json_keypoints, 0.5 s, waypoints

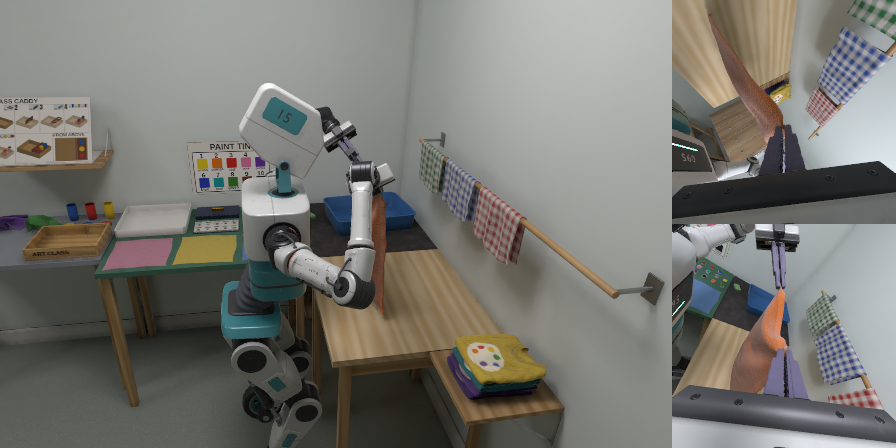R 356 -126 493, 40 77 -50, 86 -14 48, 3. L 356 128 494, 41 -76 -50, 86 14 49, 5. Base. Camera -33 -1416 1024, 18 88 -44, 98 -18 2
{"right": {"points": [307.6, -217.9, 553.0, 345.9, -124.1, 487.6, 365.8, -127.3, 498.7]}, "left": {"points": [307.0, 219.8, 554.0, 366.3, 129.7, 499.9, 345.0, 126.3, 487.9]}, "base": [0.0, 0.0, 0.000]}

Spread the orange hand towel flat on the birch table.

{"right": {"points": [307.4, -217.9, 553.0, 347.2, -124.4, 488.5, 364.5, -127.2, 498.2]}, "left": {"points": [306.9, 219.8, 554.1, 367.1, 129.9, 500.5, 344.1, 126.2, 487.6]}, "base": [-3.9, 0.0, 0.000]}
